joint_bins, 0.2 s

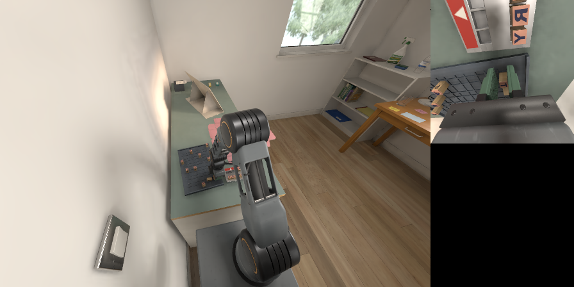R joints -8 36 119 0 25 92, 445 52 35, 1 0 -100, -100 -9 -1, 21. Torso joints 517. Base. Head -11 46. Camera 19 150 746, 68 -14 -72, -20 -98 0

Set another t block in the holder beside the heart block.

128 128 128 128 128 128 26 128 128 128 128 128 128
